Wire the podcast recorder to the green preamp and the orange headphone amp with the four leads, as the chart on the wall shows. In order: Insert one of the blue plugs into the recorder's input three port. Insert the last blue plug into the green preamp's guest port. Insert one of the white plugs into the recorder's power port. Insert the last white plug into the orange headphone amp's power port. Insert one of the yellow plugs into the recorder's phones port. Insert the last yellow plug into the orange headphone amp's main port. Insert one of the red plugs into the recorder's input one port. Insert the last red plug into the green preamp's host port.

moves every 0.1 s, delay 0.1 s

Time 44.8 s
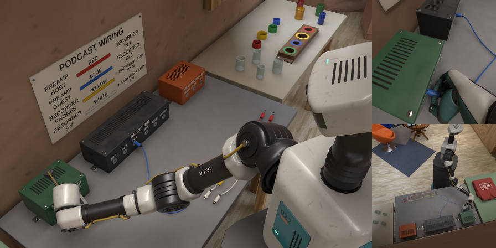C543 R396773428442581492550543575003t515534606i518559609m506545562r490543556l478542551e491710404

R507490496t500497500i500502500
R514481491t500496500i499505500m500500501r500500501
R524473485501497501500t501495500i499505499m500499505r500499502l500499501
R533473480501495501500t502498500m500498507r500498506l501497504
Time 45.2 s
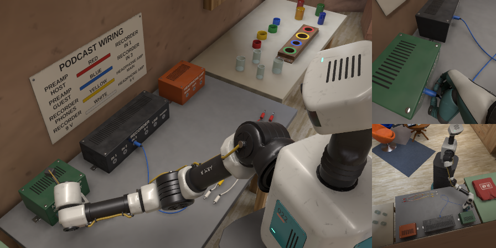C543 R401767425442581491548543576010t515530606i518564608m506544564r490543557l478542552e497714409

R538480481503489501500t502500501i500501500m500499509r500499504l501498506
R537491484506481501500r500497504
R538499487508475502500i500499500m500501504r500498504l500500503
R539500486508473503500t501500500m500500502l500500502
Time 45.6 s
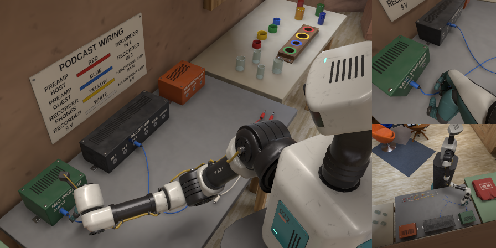C543 R418762417444581482523536590010t517530607i517565608m506544573r490539563l478540558e515720418

R540499487508473503500
R541498486508473503500m500500501r500501501l501500501
R542499486508473503500r500501501l501500501
R542499486507472502500r500501501
